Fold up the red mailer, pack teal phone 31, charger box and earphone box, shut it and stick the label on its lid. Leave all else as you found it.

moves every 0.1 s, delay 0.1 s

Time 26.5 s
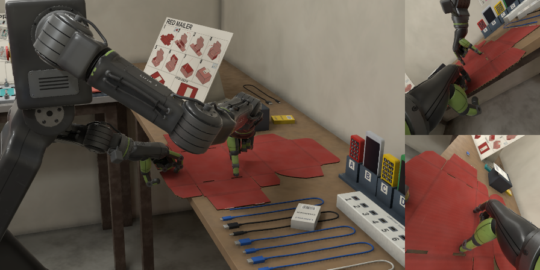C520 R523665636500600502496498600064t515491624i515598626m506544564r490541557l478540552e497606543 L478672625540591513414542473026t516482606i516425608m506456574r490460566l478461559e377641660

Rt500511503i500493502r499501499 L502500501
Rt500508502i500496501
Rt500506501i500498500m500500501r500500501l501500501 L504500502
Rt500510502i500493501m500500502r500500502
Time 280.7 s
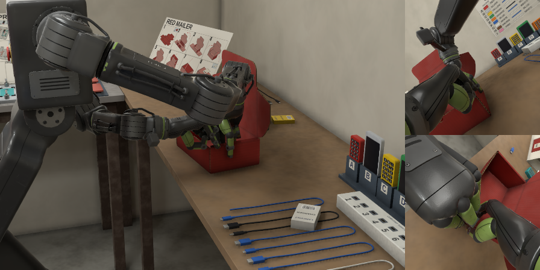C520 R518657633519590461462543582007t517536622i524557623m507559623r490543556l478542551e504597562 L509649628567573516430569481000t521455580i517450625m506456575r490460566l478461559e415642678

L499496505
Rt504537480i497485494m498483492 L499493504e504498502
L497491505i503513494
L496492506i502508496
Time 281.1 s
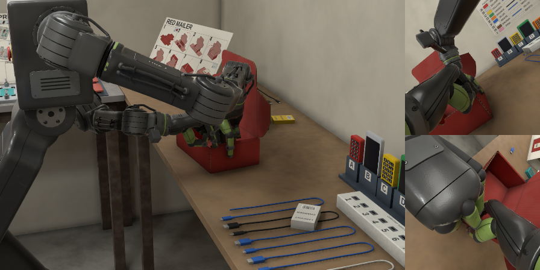C520 R518657633518590461462543582007t517536622i524557623m503559623r490543556l478542551e504597562 L509647628565574517429567481000t521456580i519461621m506456575r490460566l478461559e416642677

L498497503i502507496
L500503501i500499501
L500506500i499494503
Rt504537480m504482490 L500507500i498492504
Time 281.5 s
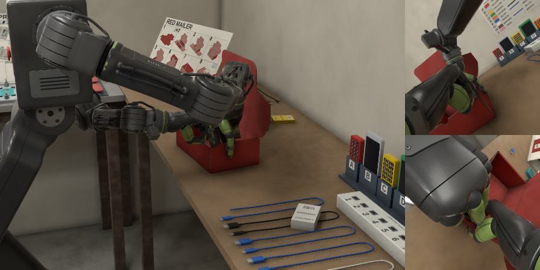C520 R518657633519590461461543581007t516536622i524557623m501559623r490543556l478542551e504597562 L508646629565574517429567481000t521456580i519462621m506456575r490460566l478461559e415642678

L501506501i498493503
Rt503536481i496484493m502482491 Li499495502
Rm496484492 L501504502i499495502
Li499494502
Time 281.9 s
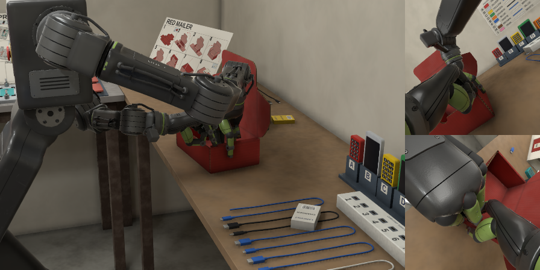C520 R518657633519590461462543582007t517536622i524557623m510559623r490543556l478542551e504597562 L508647629565574517429568481000t521456580i518455624m506456575r490460566l478461559e415642678

hold
Li499496501
L501501502
L501497502
L501493502
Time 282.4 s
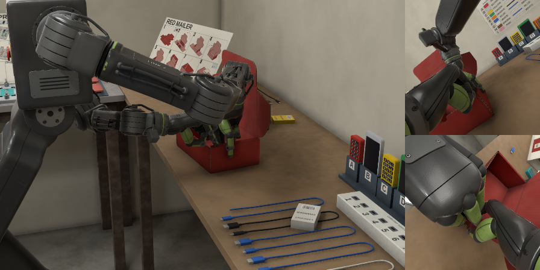C520 R518657633518590461462543582007t515536622i522557623m508559623r490543556l478542551e504597562 L508648629565574517429567481000t521456580i517451625m506456575r490460566l478461559e415642678

L501494503
L500498503i500499500
L499502502i500500501
L500503501
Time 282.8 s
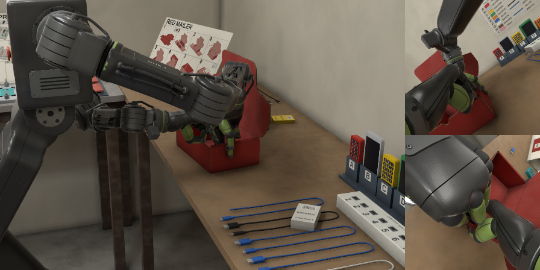C520 R518657633518590461462543582007t515536622i522557623m508559623r490543556l478542551e504597562 L508646630565574518428567481000t521456580i517452625m506456575r490460566l478461559e415642678

L500503501i500499500
L500503502i500501500
L500504502i499497501
L500504502i500499501
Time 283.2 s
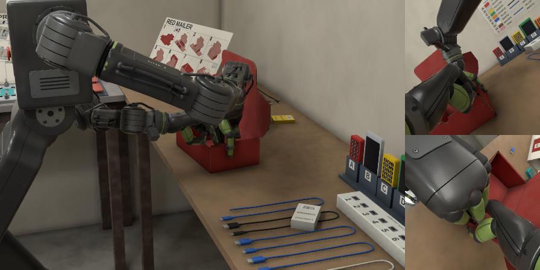C520 R518657633518590461462543582007t515536622i522557623m508559623r490543556l478542551e504597562 L508647630565574518429567481000t521456580i517451625m506456575r490460566l478461559e414642679

L500504502i500502499
L501504502
hold
hold
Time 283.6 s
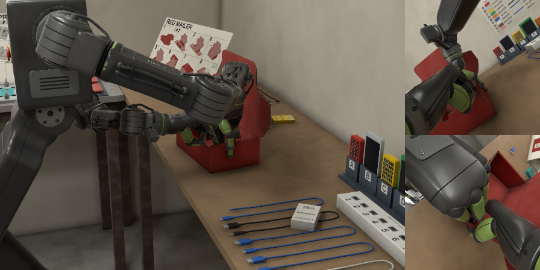C520 R518657633518590461462543582007t515536622i522557623m508559623r490543556l478542551e504597562 L508648631565574518429568481000t521456580i517450625m506456575r490460566l478461559e414642679

Li501504499
hold
hold
L501505499i500504498
L502507498i500504498
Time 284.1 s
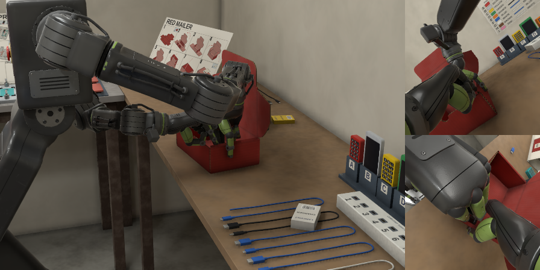C520 R518657633519590461462543582007t515536622i522557623m508559623r490543556l478542551e504597562 L508648631565574518429568481000t521456580i517451625m506456575r490460566l478461559e414642680

L501508497i501505498
L502509498i500501500
L502510498i500501500
L503511498i501504499
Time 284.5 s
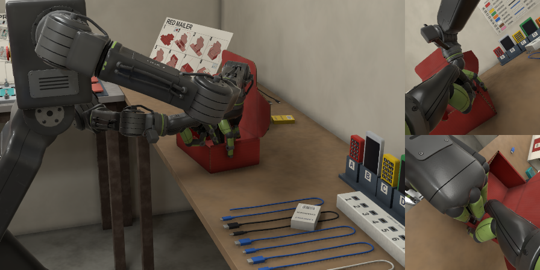C520 R518657633519590461462544582007t515536622i522557623m508559623r490543556l478542551e504597562 L508648631566573518430568481000t521456580i517449625m506456575r490460566l478461559e414642679

L504511498i501508497
L504512498i502509497
hold
hold
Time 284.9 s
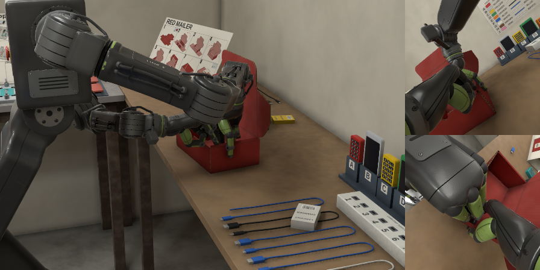C520 R518657633519590461462544582007t515536622i522557623m508559623r490543556l478542551e504597562 L507649631567572518430569481000t521456580i516447626m506456575r490460566l478461559e414642679

Li502510497
Li502511496
hold
Li502513495
Li503516494
Li503518493
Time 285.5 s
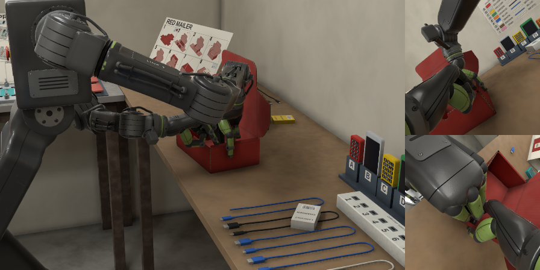C520 R518657633519590461462544582007t515536622i522557623m508559623r490543556l478542551e504597562 L507649631567572518431569480000t521456580i516447626m506456575r490460566l478461559e413642679

R501508496497500500500
R501506497502501502500 Li501514494
R500503498508501504500 Li499516493
R500501499511501505500t506537480m497483492
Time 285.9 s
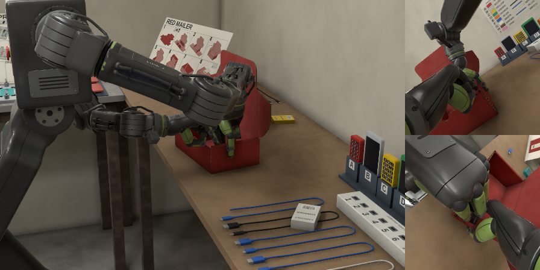C520 R518657633516592464462539584006t515536622i522556623m508558623r490543556l478542551e504598560 L508648631567572518431569480000t521456580i518448626m506456575r490460566l478461559e414642679

R500500499512502506500 Li502515494
R500500500512501506500 Li503516494
R500501500513500506500 L501513500
R500501500514500506500m505483491 Li503517493
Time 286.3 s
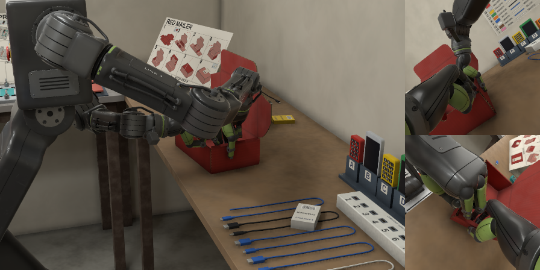C520 R518657632508598482461520590004t514537622i522555623m500557623r490543556l478542551e502601552 L508649630567572518430569481000t521456580i517448626m506456575r490460566l478461559e414642679

R500500501513500506500
R499501502509500504500 Li501517493
Li501518492
L500514500
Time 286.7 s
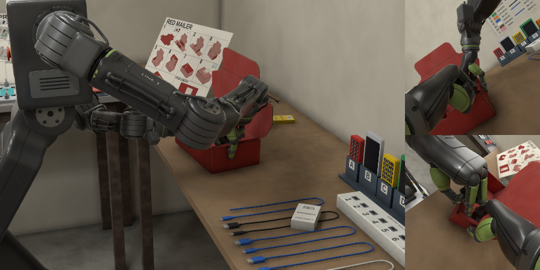C520 R519657632502600496460505592003t515538622i522555623m504556623r490543556l478542551e499604546 L508648630567572518431569481000t521456580i519448626m506456575r490460566l478461559e414642679

R497501504500500501500
R497502504496500499500t505535481m501485491e504495505 L500515501i503518492
R497502505493500497500 L500516501
R497503505491500497500 Li504517493
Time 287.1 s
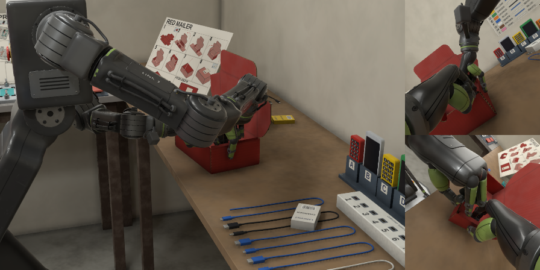C520 R519657632504600492460509591003t515538622i522556623m508556623r490543556l478542551e500603547 L508648631567572517431570481000t521456580i517449626m506456575r490460566l478461559e414642679

R497504504490500497500m496487493
R497504504490500496500 Li503517493
R498505503490499496500
R498506503489499496500
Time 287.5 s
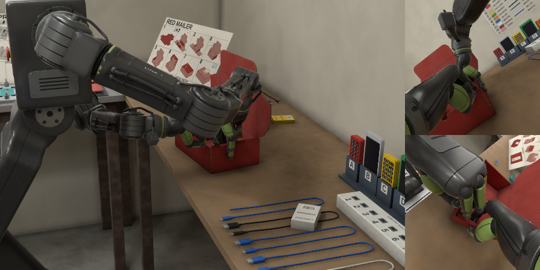C520 R518657633509597480462522590004t514537622i522555623m508556623r490543556l478542551e502600552 L508649630567572517431570481000t521456580i516448626m506456575r490460566l478461559e414642679

R499506503490500497500
R499506502494500498500 Li501518492
Rt507537479i499487494
hold
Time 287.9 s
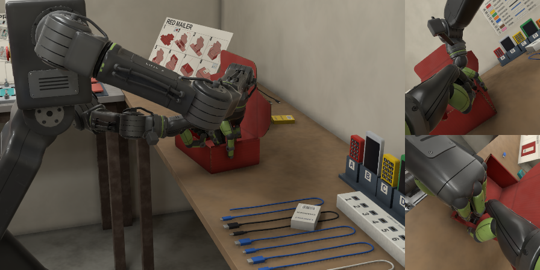C520 R518657633515594469463535586005t514536623i522555623m508557622r490543556l478542551e503598557 L508649631567572518431569480000t521456580i516450625m506456575r490460566l478461559e413642679

Li503511495
R499505501498500500500 Li502506497
hold
L500500498i503507496
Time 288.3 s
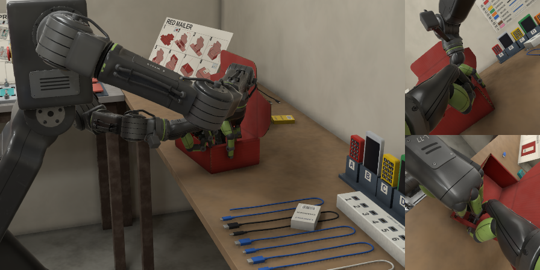C520 R518657633514594468463535586005t515536623i523554623m508557622r490543556l478542551e503598557 L508652631565574518429568481000t521456580i519462621m506456575r490460566l478461559e413642679

L499493500i502505497
L499485502i501504498e504498504
L498480504
L496480507500501501500i500501500
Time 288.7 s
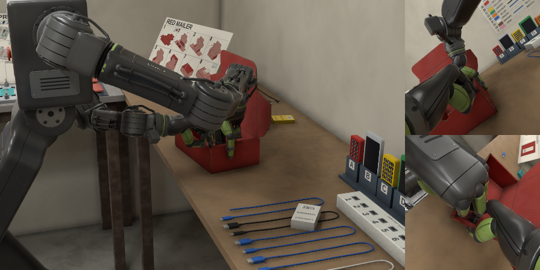C520 R518657633514594468463535586005t515536623i523555623m508557622r490543556l478542551e503598557 L508648632565574517428567481000t521456580i519464619m506456575r490460566l478461559e414642680

R499502500503500502500 L491485517500507503500i499495503
R499500500507500504500t506535482i497489495m497488495 L488489526499514504500i499493503
R499500499506500504500t505528487i498491496m498491496 L487490530499517505500i499493503e489479560
R498500500504499502500t504520493i499494498m499494498 L487490531499517506500i499495502e491471562
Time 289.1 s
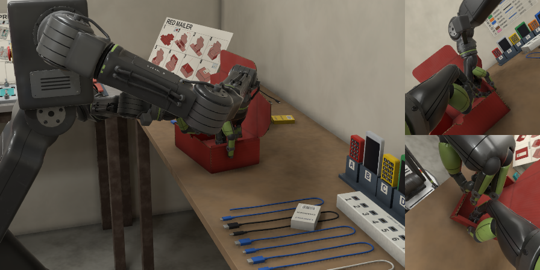C520 R518657633511596474462528588004t515537622i523555623m507557623r490543556l478542551e503599555 L505643638563577511424564488000t521456580i518457623m506456575r490460566l478461559e412639691

R498500500504499501500t502506498i500497499m500498499 L487491532500517506500e491464561
R498500500504500502500t500498500i501500500m501501500 L488491532500517507500
R498500500503500502500t500497500i500502500m501503500 L489491534501516509500
R499500499503500502500t500499500i500500499m501501500 L490492535503515511500
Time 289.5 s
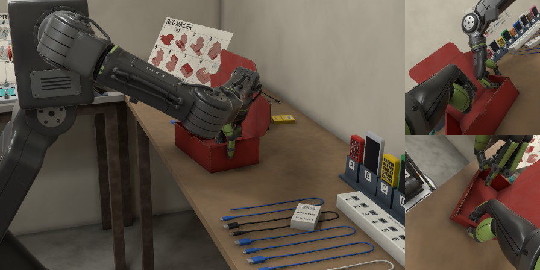C520 R518657634508598480461521590008t515535623i523557624m507558623r490543556l478542551e502600552 L499639653555583493417555511000t521456580i517452625m506456575r490460566l478461559e407624717

R499500499504500502500t500499500i500502500m501502500 L490493537504514512500
R499500499504500502500t500498500i500503500m500503500 L491493537504513513500
Rt501497499i500504500m500503500 L492493537504512513500
L494494537504512513500
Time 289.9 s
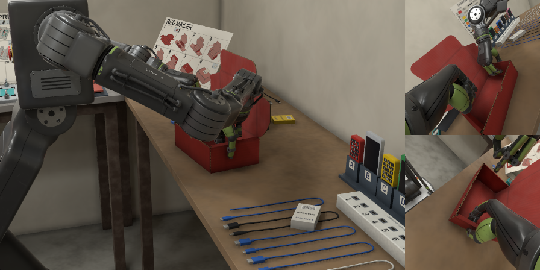C520 R518657634506599485460516590014t514531623i523560624m508561623r490543556l478542551e501602551 L495636669538592489413539531000t521456580i517452625m506456575r490460566l478461559e404600736

Rt501499499 L494494536504512512500e495452514
Rt500500501i501505502m500501501r500499502l500499502 L495494534504511511500
Rt500502501i500503501m498501501r500497510l501497508 L496495523502507508500
Rt501511498i499498499m498496499r500498507l501498506
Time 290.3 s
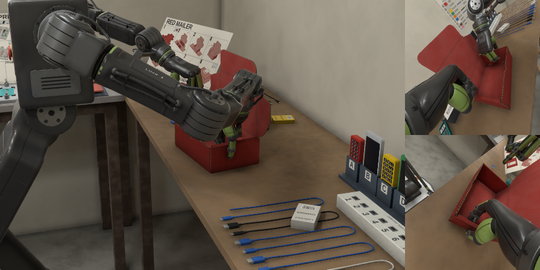C520 R518657634506599485460516590019t515530623i524565625m508563624r490543557l478541552e501602551 L492634684521597490414523547000t521456580i517452625m506456575r490460566l478461559e401580742

Rt502517495i499492498m498493498r500500501l500500501
Rt501512496i499495499m499494498l500500498
Rt500507498m500496499l500500498
Rt499500501i500499501m500499501r499500497l501501498
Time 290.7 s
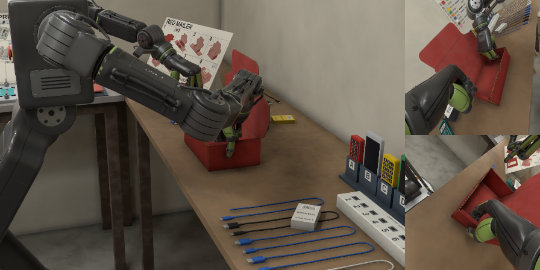C520 R518657634506599485460516590008t516537622i523561624m506560623r490542561l479540555e501602551 L491634685519598490415521548000t521456580i517452625m506456575r490460566l478461559e400578743

Rt498497502i501500501m500500501l501501498
R499498500t498497501r500501497l500501498 L499499497
Ri500499500m500499500r500500499
Rr500500501l500500501
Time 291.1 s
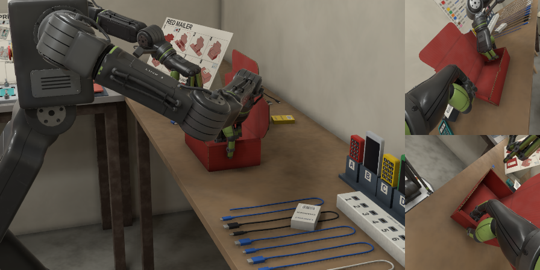C520 R518657635506599485460516590013t515533624i523562625m506560624r490542558l479541553e501602551 L491634684519598490415521548000t521456580i517452625m506456575r490460566l478461559e400578743

Rm500500501r500499503l500499502
Rt500500501r500499503l501499503
R499498498501502500500i501500500r500499503
R500497498503508500500r500500503l501499502
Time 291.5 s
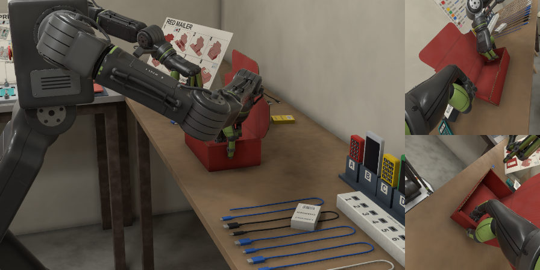C520 R518657634506599485460516590014t515532624i523561625m506560625r490541561l479540555e501602551 L491634684519598490415521548000t521456580i517452625m506456575r490460566l478461559e400578743

R501497498506511501500r500500501l500500501
R501496498510509503500i499500500r500500499l500500499
R500497497512505504500t500500499m500500499r500500498
R500498496514502504500t500498499i499502500m500502499
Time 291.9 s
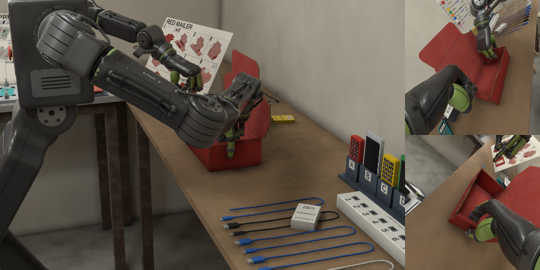C520 R518656634502600493471507596016t514531625i524562625m506561626r490541562l479540556e499604546 L491634684519598490415521548000t521456580i517452625m506456575r490460566l478461559e401578743

R500499496516501504500t500501499i500499500m500499499
R500499496516500504500t501500500i500501500m500499500
R500499496514500504500t501502500m500499500
R500499498
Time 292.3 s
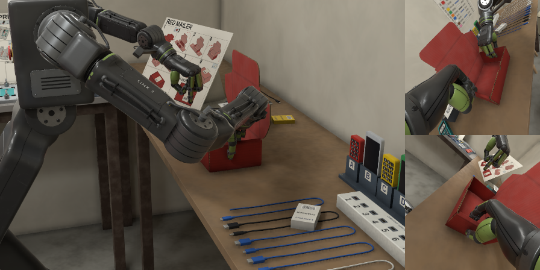C520 R518656634496598518473482595020t514528624i523563625m506563626r490541561l479540555e494609538 L491634684519598490415521548000t521456580i517452625m506456575r490460566l478461559e400578743

Ri500499500
Ri500499500m500498499 L500499500500501500500
Rt501503499i501500500r500499505l500499505
Rt502514496i500495498m500493497r500500504l500500503 L499499499
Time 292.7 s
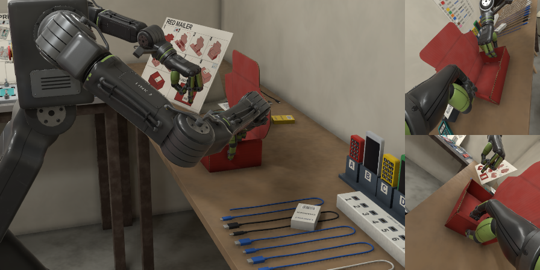C520 R518656634494598521474478594020t515528625i523563625m506563626r490541561l479540555e492610537 L492634685518598490415521548000t521456580i517452625m506456575r490460566l478461559e401578743

R499499498501500500500t503524492i499490497m499488495r500501500l500501500
Rt503530488i498486495m499485493r500500497l501501497
Rt502523491i498489496r500500497
Rt501519492i498489496m500490495r500500497l501501498
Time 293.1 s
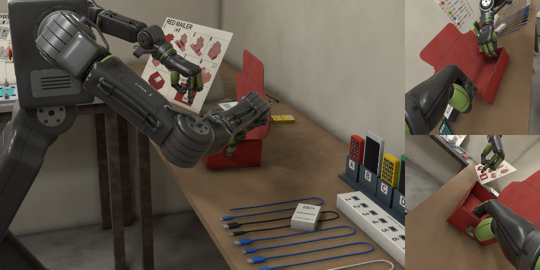C520 R518656634494597522474477594005t516538622i523559624m506557624r490541562l479540556e492610537 L491634684518598489415521548000t521456580i517452625m506456575r490460566l478461559e400578743

Rt502528486i497483493m499485493l500500498
R500499499t502529485m499485492r500500497l500500498
Rt503531483i498482492m500484491r500501497l500500498
Rt504533482i498480491m501482490l500501498
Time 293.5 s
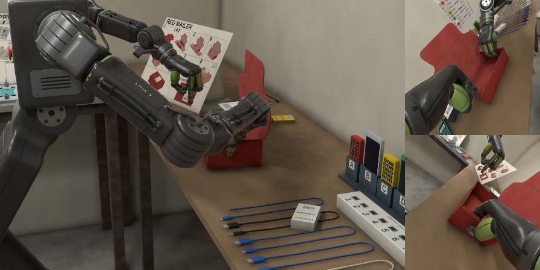C520 R518656634494597522474477594003t515539622i522558624m504557624r490541559l479540554e492610537 L491634684518598489415521548000t521456580i517452625m506456575r490460566l478461559e400578743

Rl500501498
Rm496482491r499501498
R499499498i495482492m497482490l500501499
hold
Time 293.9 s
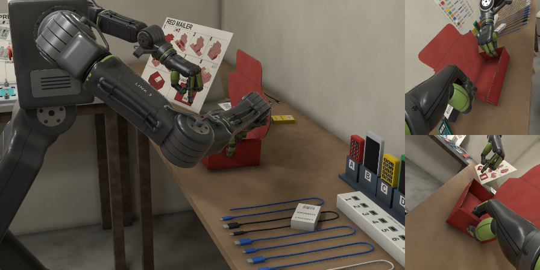C520 R518656634494597522474477594003t516539622i525557624m509557624r490542556l478541551e492610537 L491634684518598489415521548000t521456580i517452625m506456575r490460566l478461559e400578743

hold
hold
hold
R499499500495500498500
R499499502488500497500
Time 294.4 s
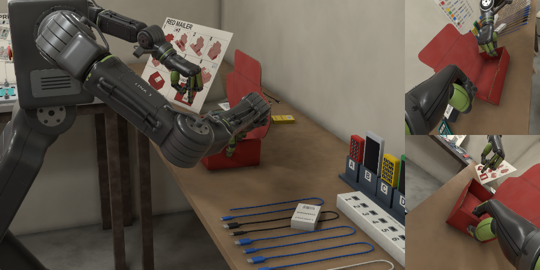C520 R518656633494598521474478594003t516539622i524557624m509557624r490543556l478542551e492610536 L491634684518598489415521548000t521456580i517452625m506456575r490460566l478461559e400578743

R499499503484500496500e517483515
R498500502482500495500
R498500502482500495500
R498500502482500495500
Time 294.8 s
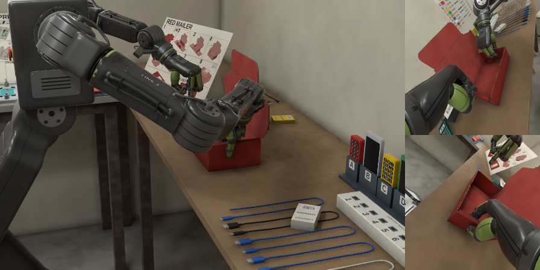C520 R518656634501600497473503596003t516538623i524555624m508556623r490543556l478542551e498604542 L491634684518598489415521548000t521456580i517452625m506456575r490460566l478461559e400579743

R499500502482500495500t504536480m497484492
R499500501483500495500
R499500501488500496500t505538478i497486493
R500500499494500498500
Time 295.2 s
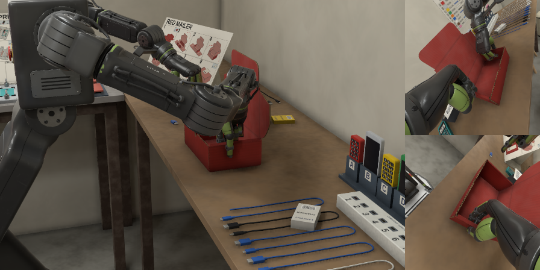C520 R518656634508596473474528593004t514536624i523553623m503556623r490543556l478542551e502600552 L491634685518598489415521548000t521456580i517452625m506456575r490460566l478461559e400579743

Ri497488494
hold
hold
R500501498503500501500
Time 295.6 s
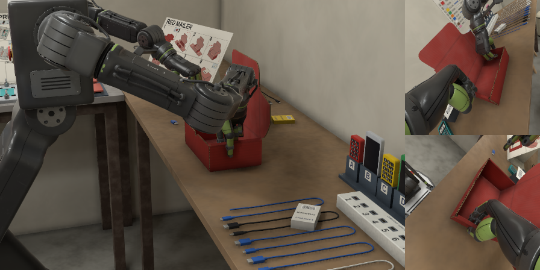C520 R518656634508596472474529592004t513536623i522553623m503556623r490543556l478542551e503599554 L491634684518598489415521548000t521456580i517452625m506456575r490460566l478461559e401579743

R500503497508500502500
R500504496512500503500
R500505496514500504500
R500507496514500504500
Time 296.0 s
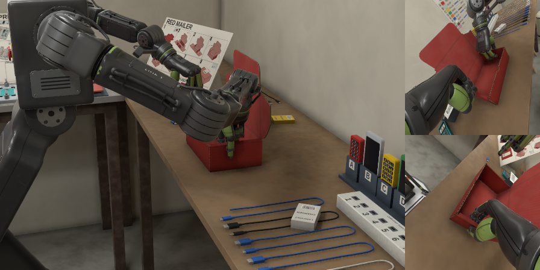C520 R518657634505599486472515595003t513536623i522554623m503555623r490543556l478542551e501601549 L491634684518598489415521548000t521456580i517452625m506456575r490460566l478461559e401579743

R500509497514500504500
R500511497514500504500t506537479i498485493
R500513497514500505500
R500513498510500504500
